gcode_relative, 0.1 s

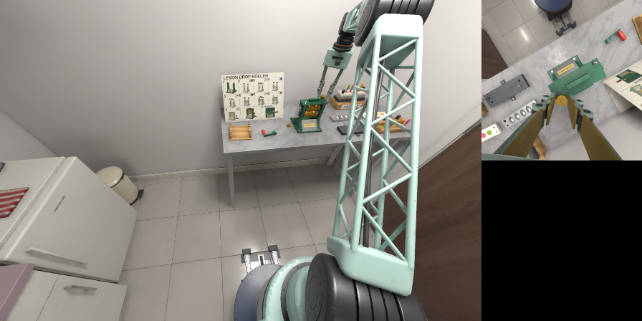R 977 -427 217, 0 0 -100, 61 79 0, 34. Base. Camera 57 201 741, 64 -8 -76, -12 -99 0

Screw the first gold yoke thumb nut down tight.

G91 G1 X0.0 Y0.0 Z0.0 A0.0 B0.0 C0.0 S12.5
